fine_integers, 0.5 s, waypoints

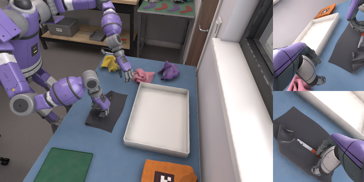R 468 -170 39, -47 -2 -88, 88 4 -47, 35, tips 15 22 125, 22 71 125, 4 72 125, -12 73 121. L 545 62 88, 0 0 -100, -82 57 1, 39, tips 14 -20 124, 21 -74 125, 4 -74 125, -13 -75 122. Base. Camera 790 -712 762, -15 71 -69, 97 24 3
46813,-17006,3863,-19094,-19883,4978,3499,1491,2177,12472,2175,7144,12526,411,7208,12545,-1204,7315,12138,54538,6224,8793,14538,-27827,-76,3940,1441,-1964,12408,2090,-7403,12516,423,-7405,12505,-1285,-7459,12184,0,0,0

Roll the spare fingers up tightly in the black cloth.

46849,-18149,3783,-19090,-19882,4995,3545,1498,2105,12430,2075,7343,12526,411,7236,12494,-1207,7305,12139,54559,6210,8782,14540,-27829,-79,3951,1454,-1938,12410,2087,-7409,12514,426,-7412,12501,-1282,-7465,12180,2,13,3
